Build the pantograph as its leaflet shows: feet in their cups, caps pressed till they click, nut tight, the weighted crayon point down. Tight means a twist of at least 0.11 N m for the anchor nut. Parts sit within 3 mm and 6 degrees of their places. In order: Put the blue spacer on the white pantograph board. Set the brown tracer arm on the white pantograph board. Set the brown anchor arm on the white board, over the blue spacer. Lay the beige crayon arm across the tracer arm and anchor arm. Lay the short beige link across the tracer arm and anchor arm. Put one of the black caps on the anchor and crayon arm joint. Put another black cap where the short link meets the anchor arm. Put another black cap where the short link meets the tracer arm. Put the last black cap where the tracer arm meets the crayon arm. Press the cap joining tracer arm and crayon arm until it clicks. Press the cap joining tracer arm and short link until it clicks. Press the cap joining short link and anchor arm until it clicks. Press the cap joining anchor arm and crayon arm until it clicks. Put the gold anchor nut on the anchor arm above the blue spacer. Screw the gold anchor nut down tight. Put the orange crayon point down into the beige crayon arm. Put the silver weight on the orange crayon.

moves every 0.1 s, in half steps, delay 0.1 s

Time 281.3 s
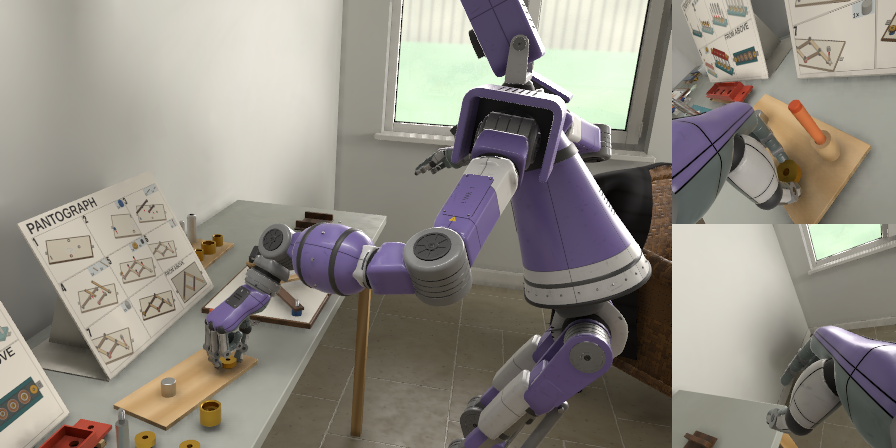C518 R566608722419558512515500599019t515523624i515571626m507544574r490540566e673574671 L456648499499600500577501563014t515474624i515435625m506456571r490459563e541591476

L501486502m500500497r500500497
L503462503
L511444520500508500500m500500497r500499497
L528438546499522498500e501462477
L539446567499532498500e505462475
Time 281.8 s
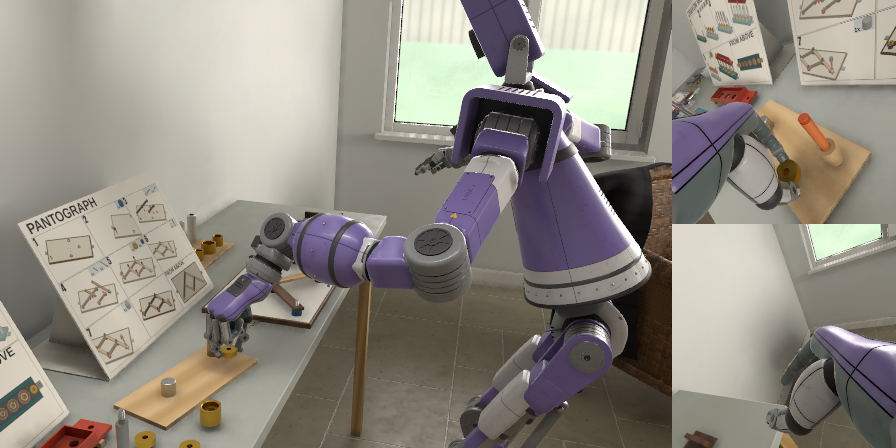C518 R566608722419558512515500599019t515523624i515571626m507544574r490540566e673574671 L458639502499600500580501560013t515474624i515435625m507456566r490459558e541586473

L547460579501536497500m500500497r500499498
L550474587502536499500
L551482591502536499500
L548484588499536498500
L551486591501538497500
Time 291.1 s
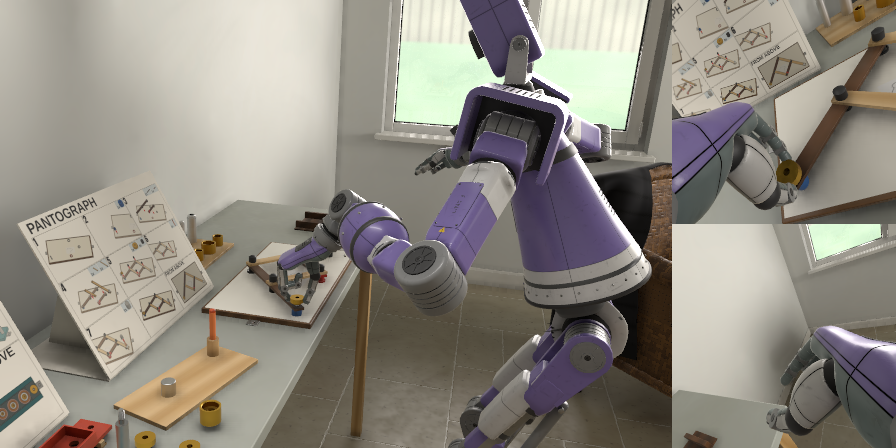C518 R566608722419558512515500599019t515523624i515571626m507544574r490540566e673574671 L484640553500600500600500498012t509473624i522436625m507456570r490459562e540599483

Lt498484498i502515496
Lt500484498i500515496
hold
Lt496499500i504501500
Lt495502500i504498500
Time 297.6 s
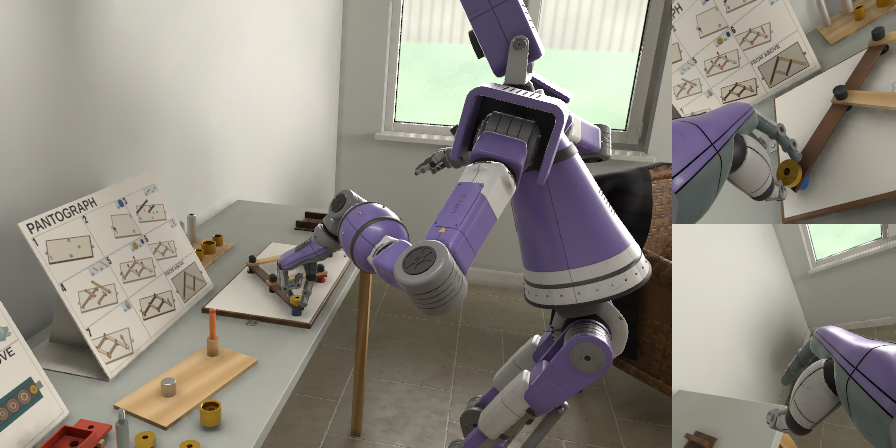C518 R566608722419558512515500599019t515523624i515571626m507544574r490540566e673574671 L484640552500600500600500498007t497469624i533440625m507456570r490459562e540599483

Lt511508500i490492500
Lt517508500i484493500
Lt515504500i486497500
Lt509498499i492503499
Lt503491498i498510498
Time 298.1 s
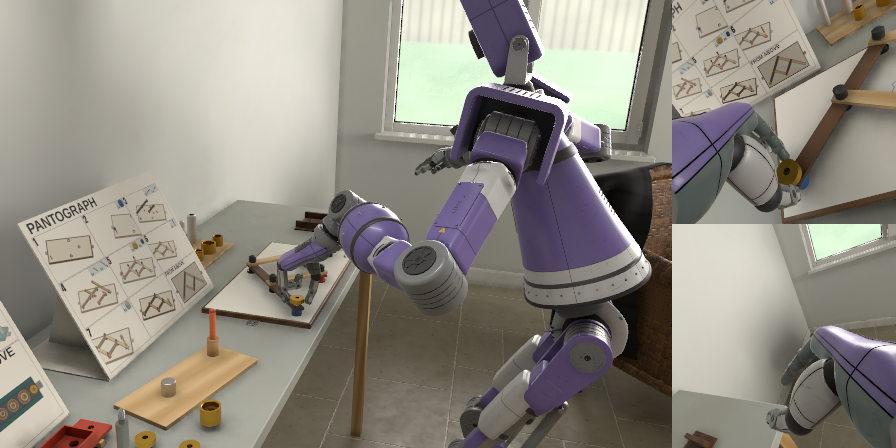C518 R566608722419558512515500599019t515523624i515571626m507544574r490540566e673574671 L484641553500600500600500498018t516477624i515432625m507456570r490459562e540599483

Lt501486497i502514497
Lt498487498i502513497
Lt497488498
Lt496487498i503513497
Lt497487497i505513496
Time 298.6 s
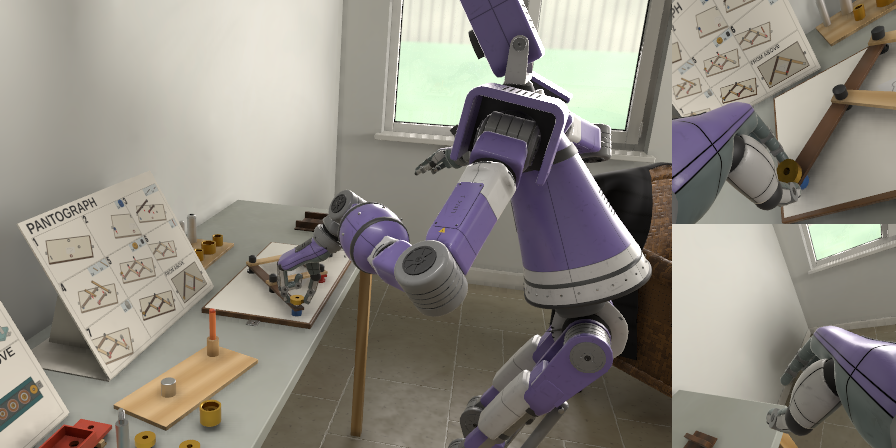C518 R566608722419558512515500599019t515523624i515571626m507544574r490540566e673574671 L484641553500600500600500498014t514474624i516435625m507456570r490459562e540599483

Lt496486497i505514496
Lt497485497i505514496
Lt497484498i503515497
Lt499483498i502515496
Lt501484498i500515496
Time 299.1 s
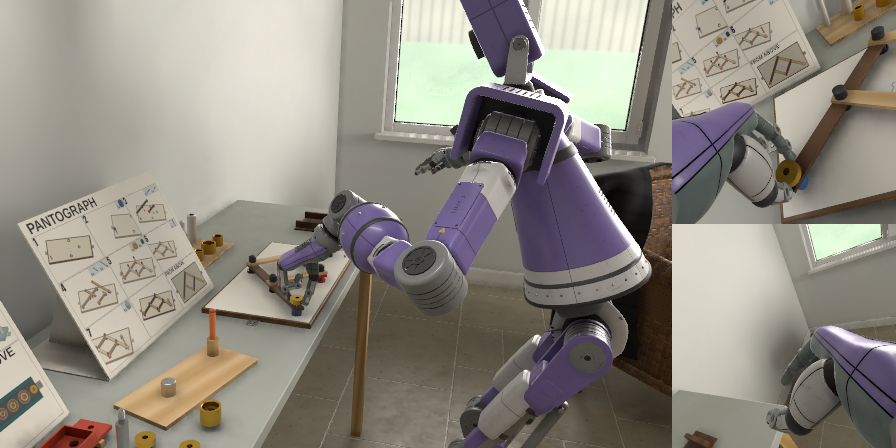C518 R566608722419558512515500599019t515523624i515571626m507544574r490540566e673574671 L484641553500600500600500498007t503470624i527439626m507456570r490459562e540599483

Lt496497500i503503500
Lt496500500i504500500
Lt496502500i503498500
Lt500504500i500496499
Lt508508500i493492500
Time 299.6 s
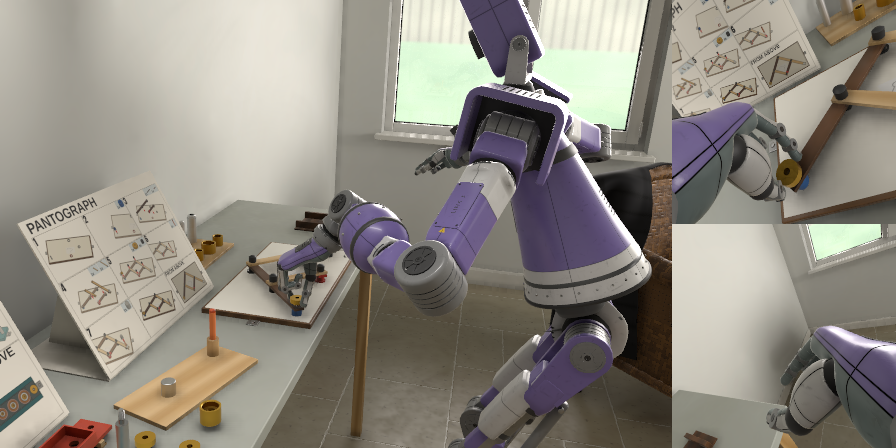C518 R566608722419558512515500599019t515523624i515571626m507544574r490540566e673574671 L484641553500600500600500498007t498470624i532439625m507456570r490459562e540599483

Lt515509500i486492500
Lt517507500i484494500
Lt512501499i490500499
Lt505493499i496507499
Lt501487498i501513498
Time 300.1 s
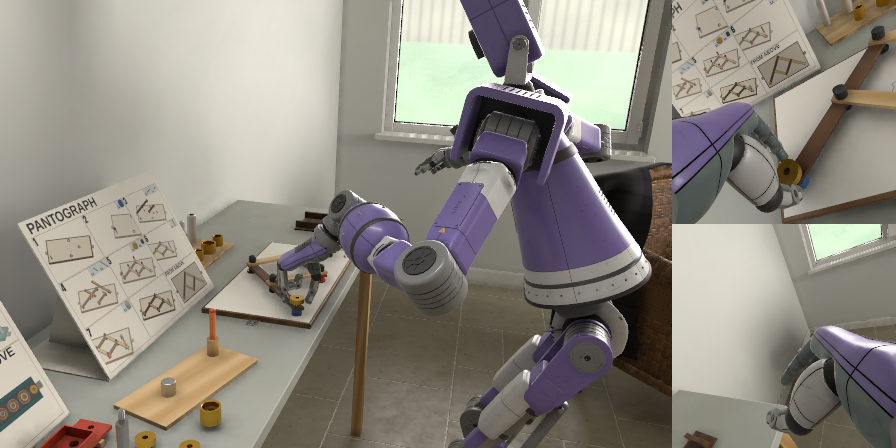C518 R566608722419558512515500599019t515523624i515571626m507544574r490540566e673574671 L484641553500600500600500498017t517476624i515433625m507456570r490459562e540599483

Lt500486498i501514498
Lt497488497i502513497
Lt496488497i503513496
Lt496487497i505513496
Lt496486497i505513496
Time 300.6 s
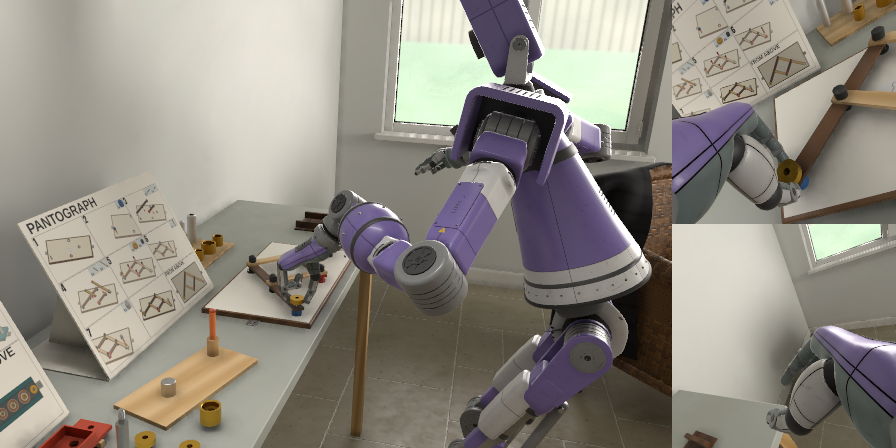C518 R566608722419558512515500599019t515523624i515571626m507544574r490540566e673574671 L484641553500600500600500498014t513474624i517435625m507456570r490459562e540599483

Lt496485497i505514496
Lt497484498i504514496
Lt498484498i502515496
Lt500484498i500515496
Lt502485498
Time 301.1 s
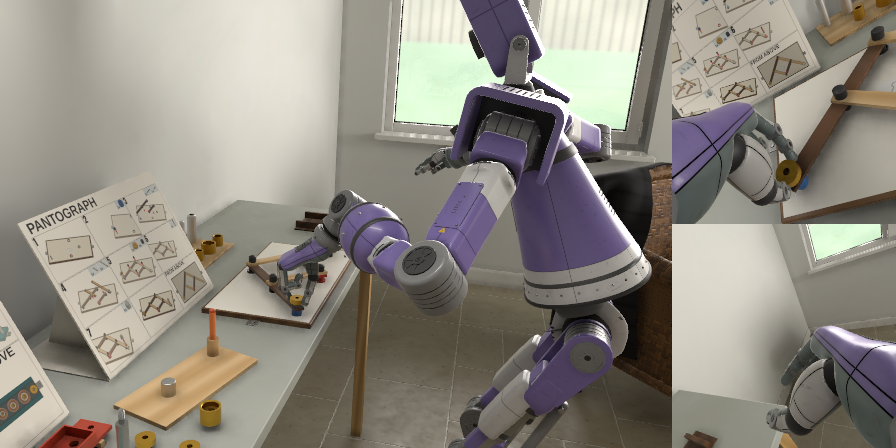C518 R566608722419558512515500599019t515523624i515571626m507544574r490540566e673574671 L484641553500600500600500498006t502469624i528440625m507456570r490459562e540599483

Lt496499500i503501500
Lt495502500i504498500
Lt497504500i502497500
Lt504507500i496494500
Lt513509500i489492500
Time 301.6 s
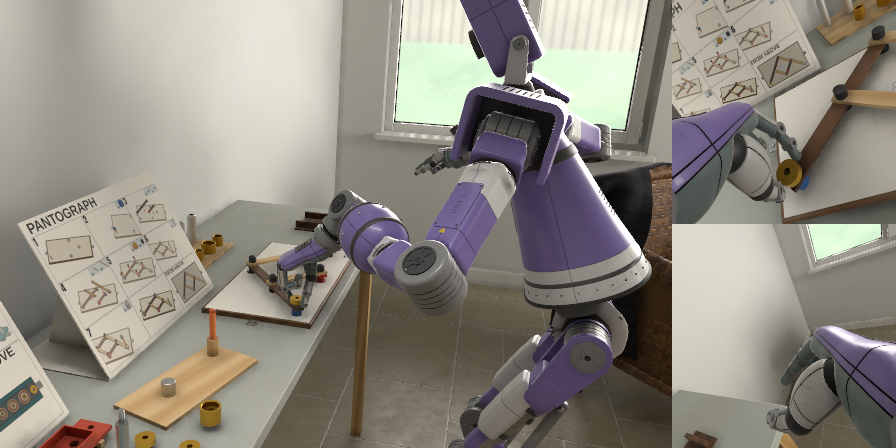C518 R566608722419558512515500599019t515523624i515571626m507544574r490540566e673574671 L484641552500600500600500498010t498471624i531437625m507456570r490459562e540599483

Lt517507500i484493500
Lt514503500i487497500
Lt508496499i494504499
Lt503489498i500511498
Lt501486497i502514497
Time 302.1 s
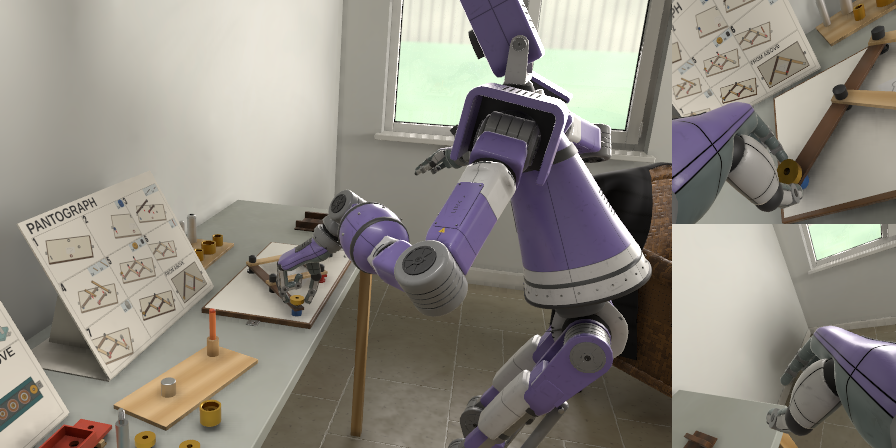C518 R566608722419558512515500599019t515523624i515571626m507544574r490540566e673574671 L484641553500600500600500498015t517475624i515434625m507456570r490459562e540599483

Lt498487497i502513497
Lt497488498
Lt496487498i503513497
Lt496486497i504513496
Lt496485497i505514496
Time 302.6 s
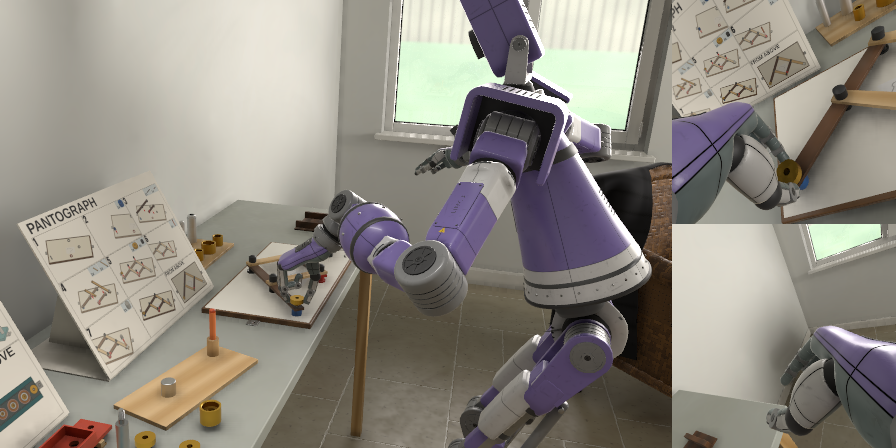C518 R566608722419558512515500599019t515523624i515571626m507544574r490540566e673574671 L484641553500600500600500498014t512474624i518435625m507456570r490459562e540599483

Lt496484497i505514496
Lt498484498i504515497
Lt500484498i502515496
Lt501484498i499515496
Lt496498500i503502500
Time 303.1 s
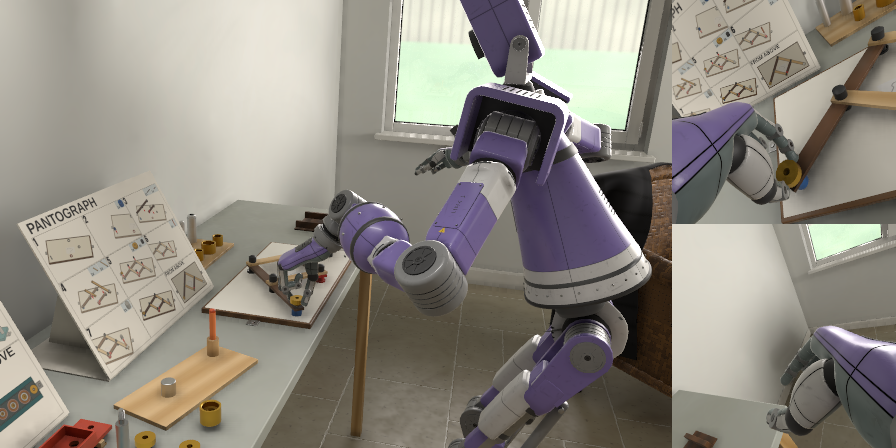C518 R566608722419558512515500599019t515523624i515571626m507544574r490540566e673574671 L484641553500600500600500498005t502468624i529441625m507456570r490459562e540599483

Lt495501500i504499500
Lt496502500i503498500
Lt502505500i499495500
Lt509508500i491492500
Lt516509500i485492500
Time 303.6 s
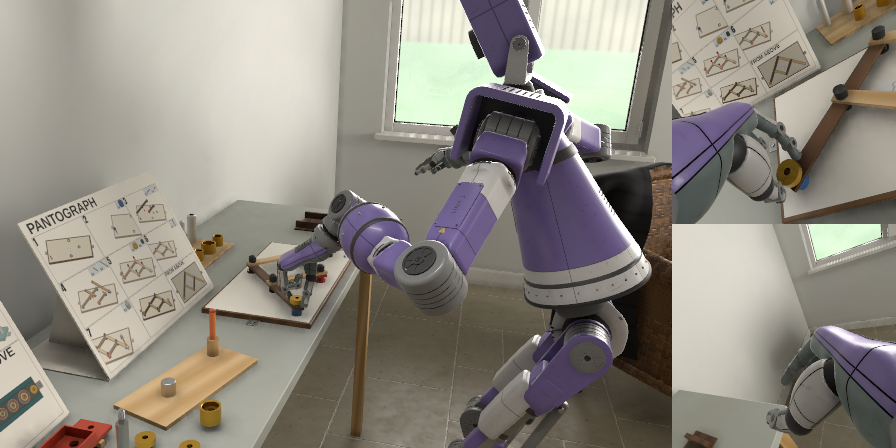C518 R566608722419558512515500599019t515523624i515571626m507544574r490540566e673574671 L484641553500600500600500498012t501473624i529435626m507456570r490459562e540599483

Lt516506500i485495500
Lt510499499i491501499
Lt505492498i498509498
Lt501487498i501514498
Lt498487498i502514498
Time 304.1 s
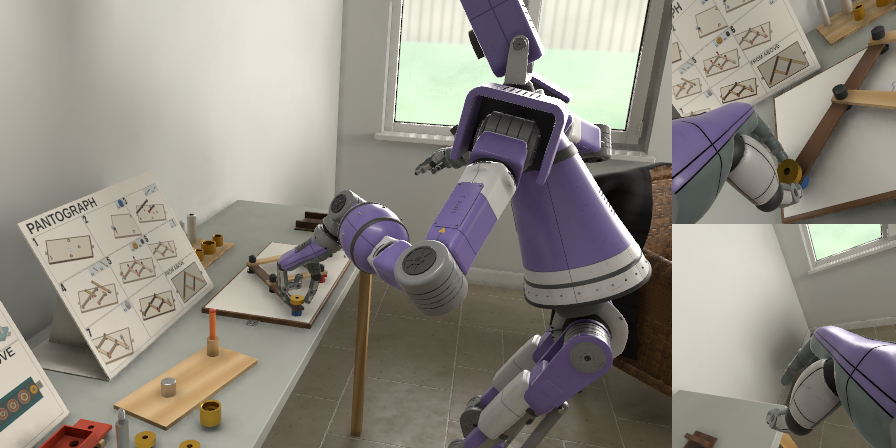C518 R566608722419558512515500599019t515523624i515571626m507544574r490540566e673574671 L484641553500600500600500498015t516475624i515434625m507456570r490459562e540599483

Li502513497
Lt497487497i503513496
L500502500t497487497i504513496
Lt496486497i505513496
Lt496484497i505514496
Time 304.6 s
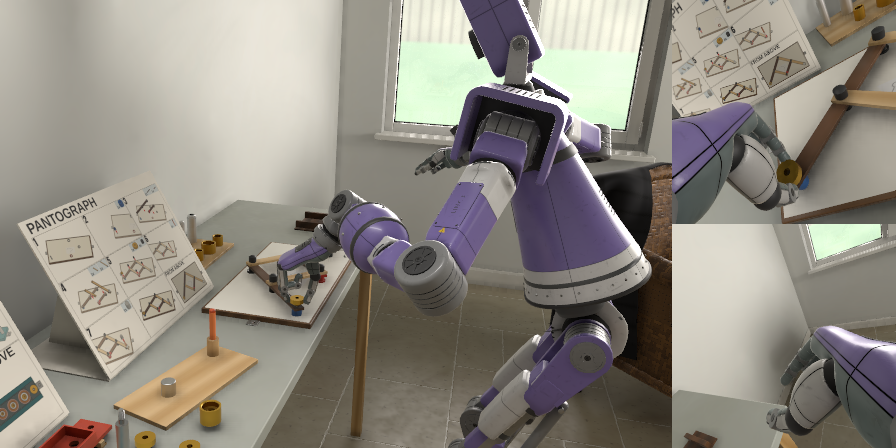C518 R566608722419558512515500599019t515523624i515571626m507544574r490540566e673574671 L484641553500600500600500498013t510474624i519436626m507456570r490459562e540599483

Lt497484498i504514496
Lt499484498i502515496
Lt501484498i500515496
Lt497497500i503504500
Lt496500500i503500500
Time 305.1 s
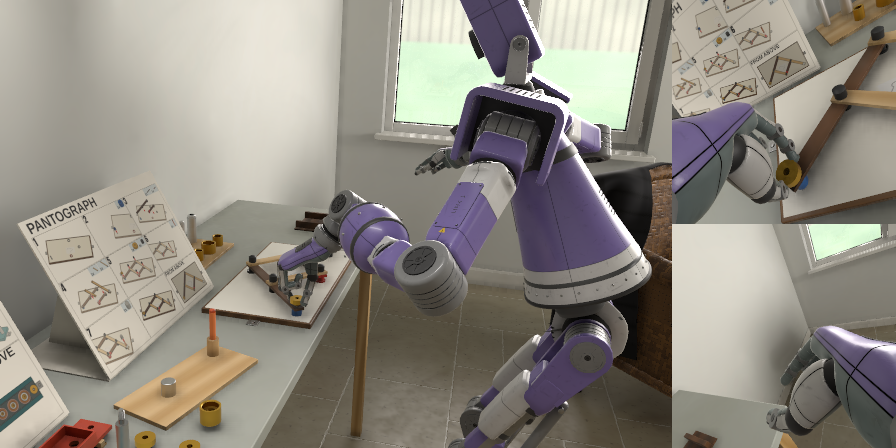C518 R566608722419558512515500599019t515523624i515571626m507544574r490540566e673574671 L484641553500600500600500498004t501468624i530441625m507456570r490459562e540599483

Lt496502500i504498500
Lt499503500i501497500
Lt506507500i495493500
Lt514509500i487492500
Lt517507500i483494500
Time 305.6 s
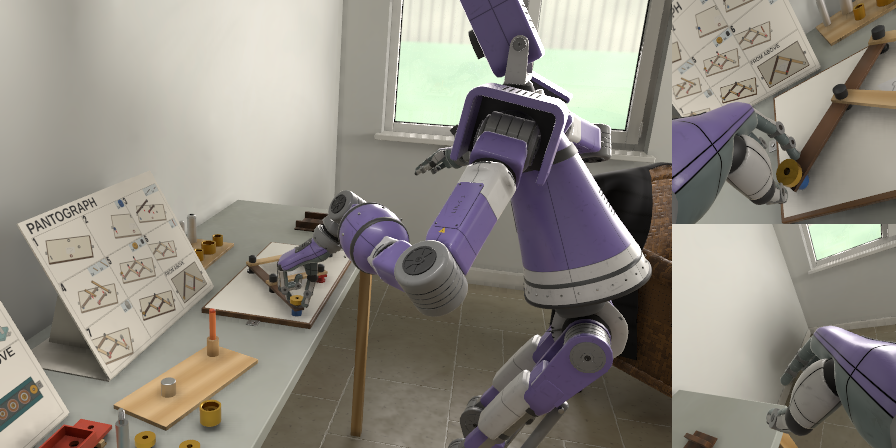C518 R566608722419558512515500599019t515523624i515571626m507544574r490540566e673574671 L484641552500600500600500498015t505475624i526433626m507456570r490459562e540599483

Lt512502500i488499500
Lt506495499i495506499
Lt502488498i500512498
Lt501486497i502514497
Lt498488498
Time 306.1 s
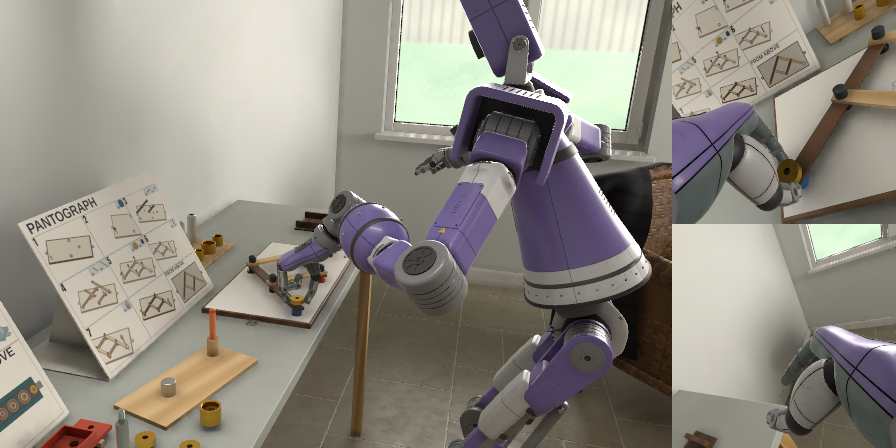C518 R566608722419558512515500599019t515523624i515571626m507544574r490540566e673574671 L484641552500600500600500498014t516475624i515435626m507456570r490459562e540599483

Lt497488497i503513496
Lt497487497i504513496
Lt496486497i505513496
Lt496485497i505514496
Lt497484498i504514496
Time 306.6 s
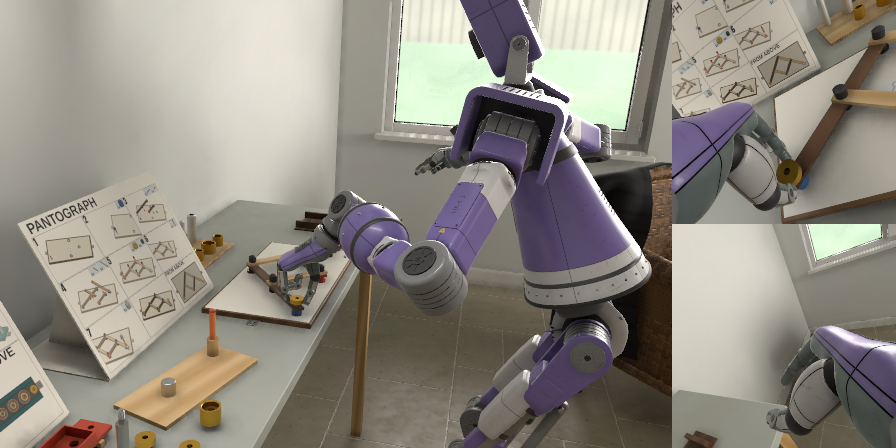C518 R566608722419558512515500599019t515523624i515571626m507544574r490540566e673574671 L484641553500600500600500498012t509473624i521436625m507456570r490459562e540599483

Lt499484498i503515496
Lt500484498i501515496
Lt502485498i499515496
Lt497499500i503502500
Lt496502500i504498500
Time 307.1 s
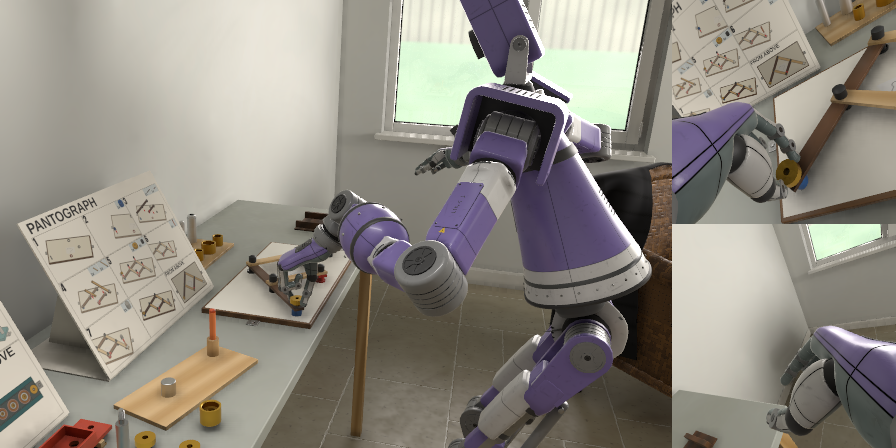C518 R566608722419558512515500599019t515523624i515571626m507544574r490540566e673574671 L484641553500600500600500498004t500467624i531441625m507456570r490459562e540599483

Lt497503500i502497500
Lt502506500i497494500
Lt511509500i490492500
Lt516508500i484493500
Lt515504500i486497500
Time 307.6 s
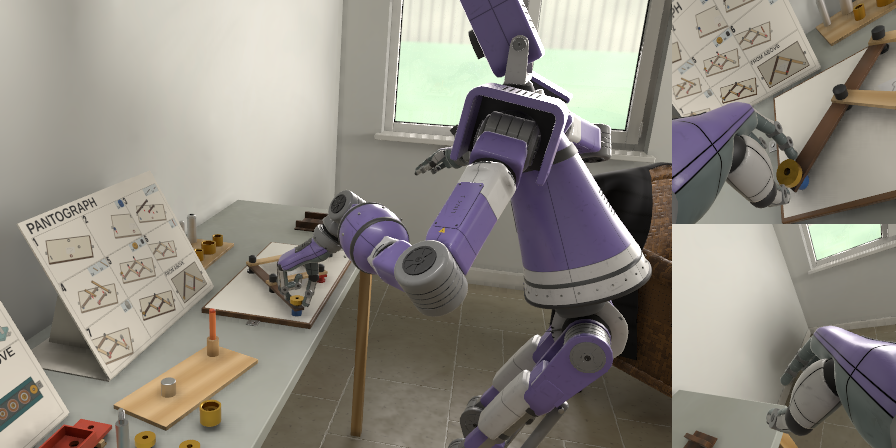C518 R566608722419558512515500599019t515523624i515571626m507544574r490540566e673574671 L484641553500600500600500498017t508476624i523432625m507456570r490459562e540599483

Lt509498499i493503499
Lt504491498i499510498
Lt501486498i501514498
Lt498487498i502513497
Lt497488498
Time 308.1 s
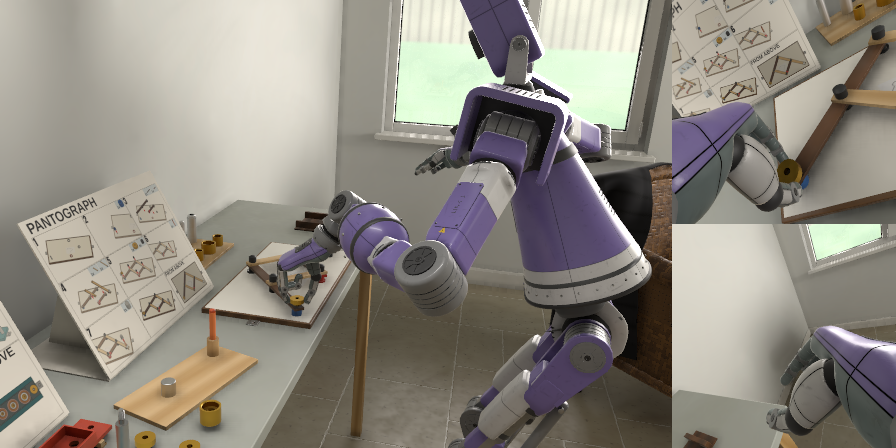C518 R566608722419558512515500599019t515523624i515571626m507544574r490540566e673574671 L484641552500600500600500498014t516475624i515435626m507456570r490459562e540599483

Lt497487497i504513496
Lt496486497i504513496
Lt496485497i505513496
Lt496484497i504514496
Lt498484498i503515496
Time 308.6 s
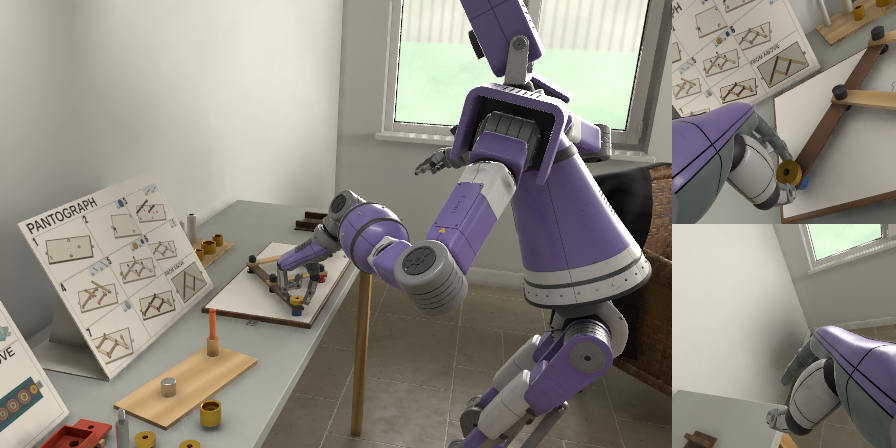C518 R566608722419558512515500599019t515523624i515571626m507544574r490540566e673574671 L484641553500600500600500498011t507472624i523436625m507456570r490459562e540599483

Lt500484498i502515496
Lt502484498i500515496
Lt497497500i503503500
Lt496501500i503499500
Lt496502500i503498500
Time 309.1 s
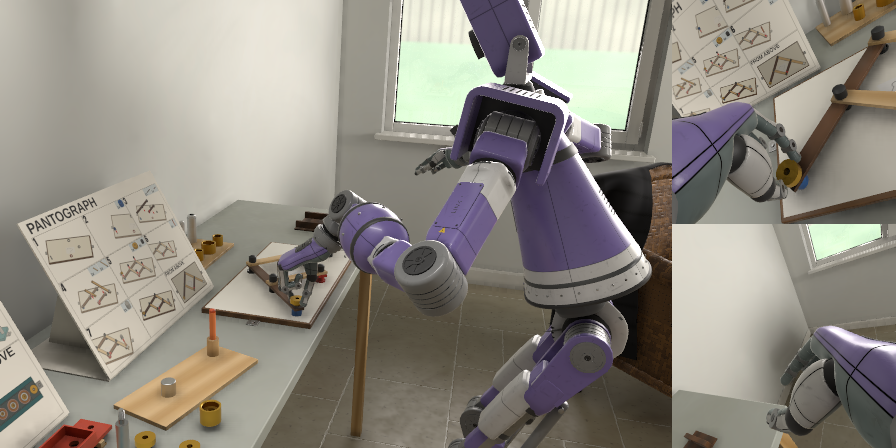C518 R566608722419558512515500599019t515523624i515571626m507544574r490540566e673574671 L484641553500600500600500498005t500468624i531440625m507456570r490459562e540599483

Lt500504500i500496500
Lt507508500i493493500
Lt515509500i486492500
Lt517507500i484494500
Lt512501500i490500500
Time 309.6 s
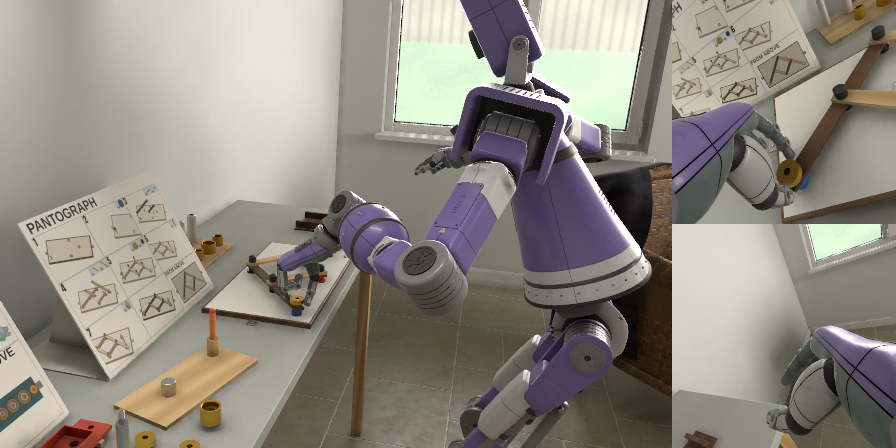C518 R566608722419558512515500599019t515523624i515571626m507544574r490540566e673574671 L484641553500600500600500498019t512478624i519431625m507456570r490459562e540599483

Lt505493499i496507499
Lt501487498i500513498
Lt500486497i501514497
Lt497488498i502513497
Lt496488497i503513496
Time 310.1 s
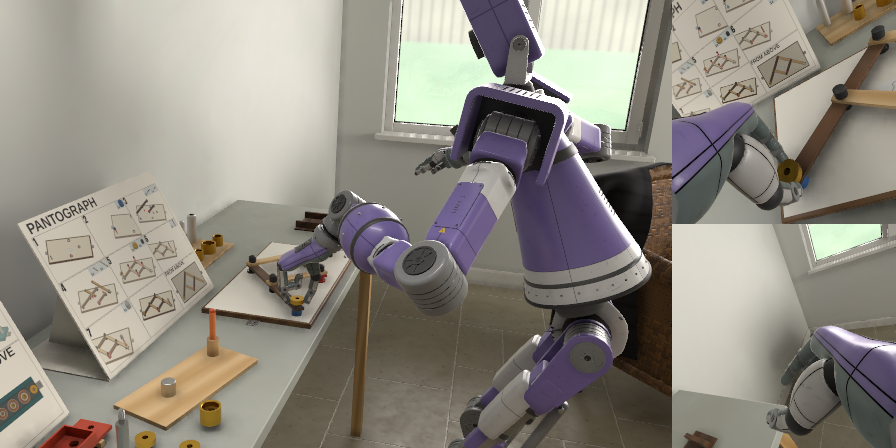C518 R566608722419558512515500599019t515523624i515571626m507544574r490540566e673574671 L484641552500600500600500498014t516475624i515435626m507456570r490459562e540599483

Lt496487497i505513496
Lt496486497i505513496
Lt496485497i505514496
Lt497484498i504514496
Lt498483498i502515496
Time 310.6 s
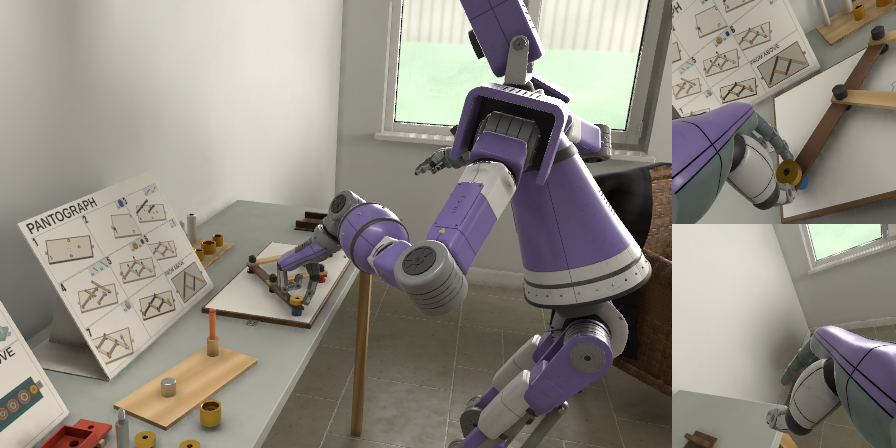C518 R566608722419558512515500599019t515523624i515571626m507544574r490540566e673574671 L484641553500600500600500498010t506472624i524437625m507456570r490459562e540599483

Lt500484498i500515496
Lt502485498
Lt496499500i503501500
Lt495502500i504498500
Lt497504500i502497500
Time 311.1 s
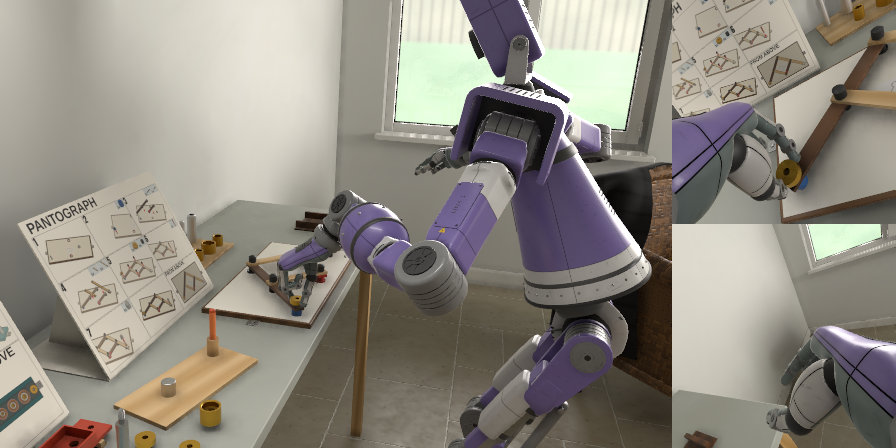C518 R566608722419558512515500599019t515523624i515571626m507544574r490540566e673574671 L484641553500600500600500498005t498468624i531440625m507456570r490459562e540599483

Lt504507500i496494500
Lt513509500i489492500
Lt517507500i484493500
Lt514503500i488497500
Lt508496499i494504499
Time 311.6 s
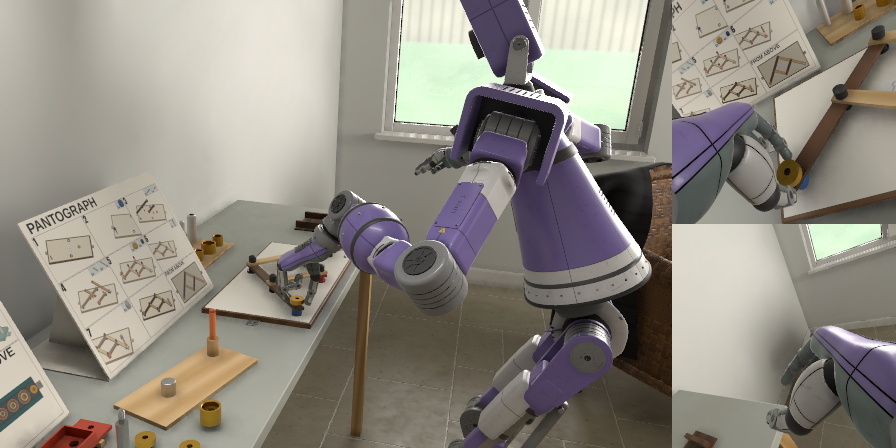C518 R566608722419558512515500599019t515523624i515571626m507544574r490540566e673574671 L484641553500600500600500498019t514478624i517431626m507456570r490459562e540599483

Lt503489498i499511498
Lt501486497i501514497
Lt498487497i502513497
Lt497488498
Lt497487498i504513497
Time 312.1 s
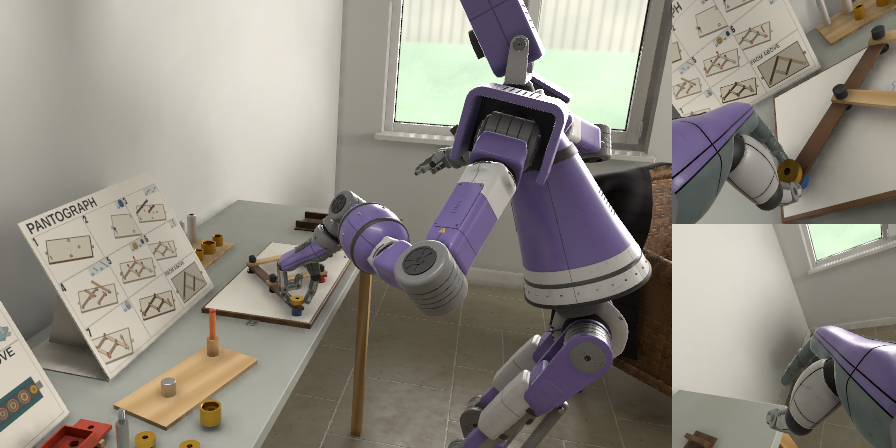C518 R566608722419558512515500599019t515523624i515571626m507544574r490540566e673574671 L484641552500600500600500498014t515475624i515435625m507456570r490459562e540599483

Lt496486497i505513496
Lt496485497i505514496
L500502500t496484497i504514496
Lt498484498i503515497
Lt500484498i502515496
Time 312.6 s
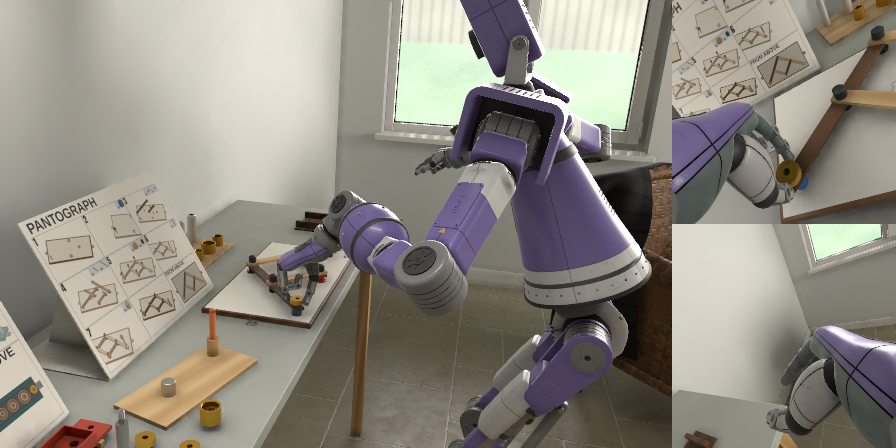C518 R566608722419558512515500599019t515523624i515571626m507544574r490540566e673574671 L484641553500600500600500498009t505471624i525438625m507456570r490459562e540599483

Lt502484498
Lt497498500i503502500
Lt496501500i504499500
Lt496503500i503498500
Lt501505500i498495500
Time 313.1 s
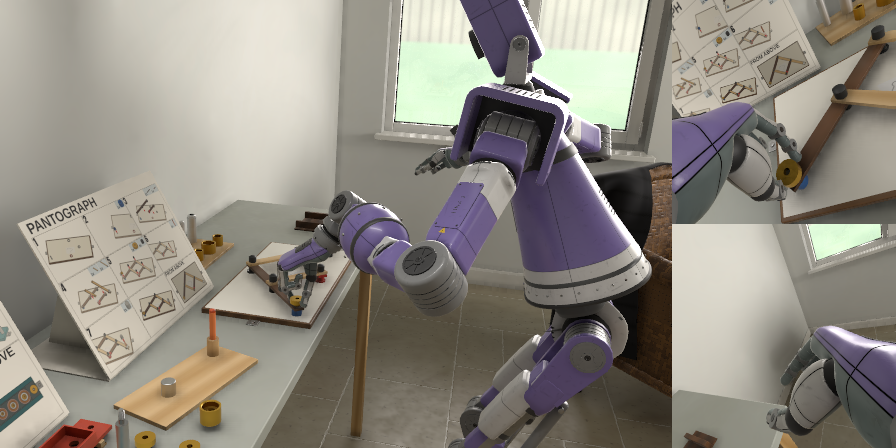C518 R566608722419558512515500599019t515523624i515571626m507544574r490540566e673574671 L484641553500600500600500498006t498469624i533440625m507456570r490459562e540599483

Lt509508500i491492500
Lt516508500i485492500
Lt516506500i485495500
Lt510500499i491501499
Lt505492499i498509499
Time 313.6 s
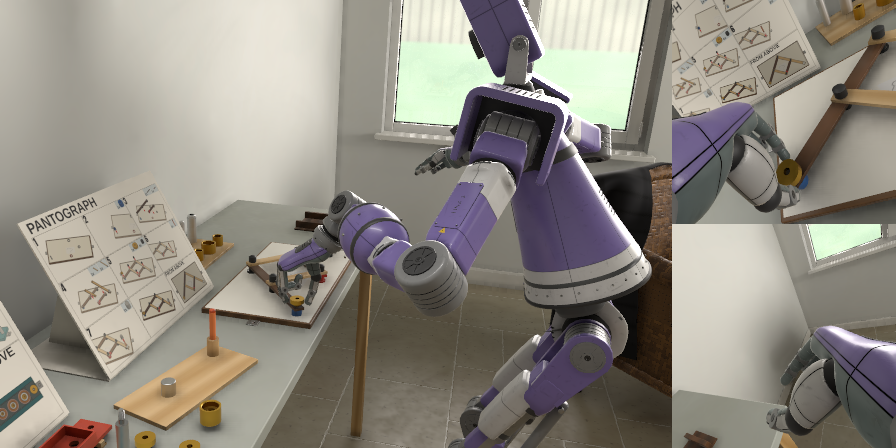C518 R566608722419558512515500599019t515523624i515571626m507544574r490540566e673574671 L484641553500600500600500498019t516478624i515431625m507456570r490459562e540599483

Lt501486498i501514498
Lt498487498i502513498
Li502513496
Lt497487497i503513496
Lt496487497i504513496
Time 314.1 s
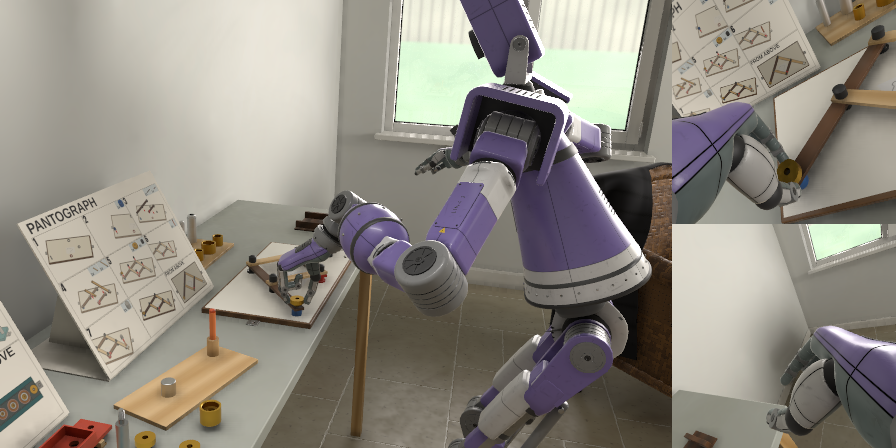C518 R566608722419558512515500599019t515523624i515571626m507544574r490540566e673574671 L484641553500600500600500498014t514475624i516435625m507456570r490459562e540599483

Lt496486497i505513496
Lt496485497i505514496
Lt497484498i504515496
Lt499483498i503515496
Lt500484498i500515496
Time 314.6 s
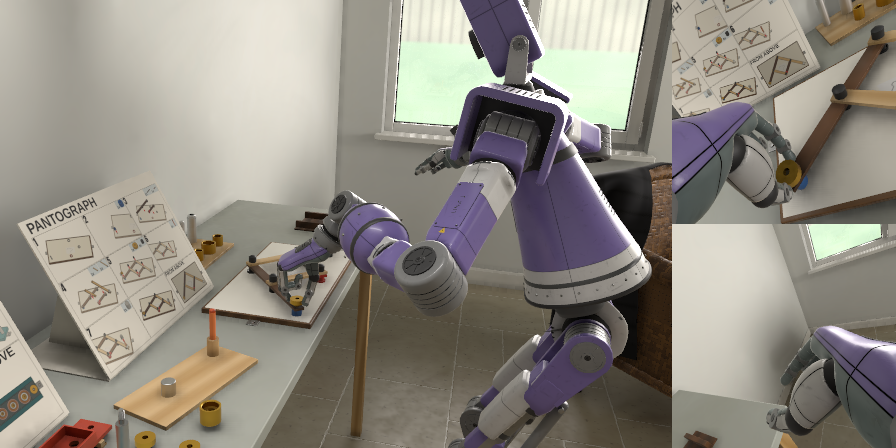C518 R566608722419558512515500599019t515523624i515571626m507544574r490540566e673574671 L484641553500600500600500498008t504470624i527439625m507456570r490459562e540599483

Lt497497500i503503500
Lt496500500i503500500
Lt496502500i504498500
Lt499503500i501497500
Lt506507500i494493500
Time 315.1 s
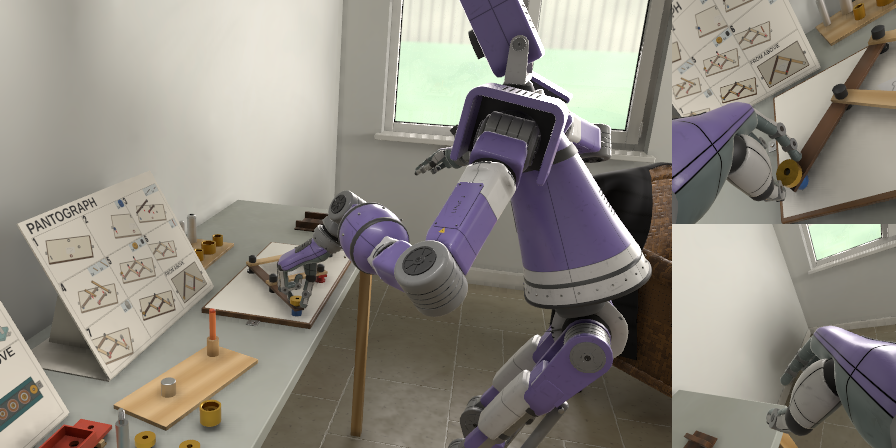C518 R566608722419558512515500599019t515523624i515571626m507544574r490540566e673574671 L484641552500600500600500498007t498470624i533439625m507456570r490459562e540599483

Lt514509500i487492500
Lt517507500i484494500
Lt513502500i489499500
Lt506495499i495506499
Lt502488498i500512498
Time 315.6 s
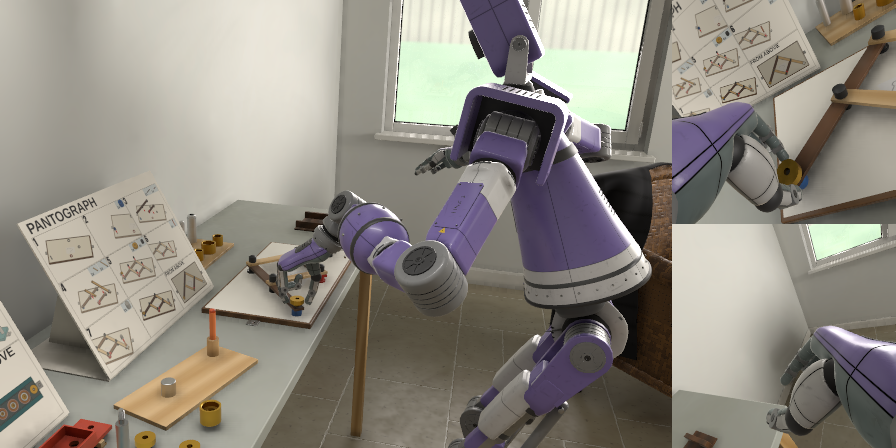C518 R566608722419558512515500599019t515523624i515571626m507544574r490540566e673574671 L484641553500600500600500498017t516476624i515433625m507456570r490459562e540599483

Lt501486497i502514497
Lt498487498
Lt497488497
Lt496487497i503513496
Lt496486497i505514496
Lt496485497i506514496
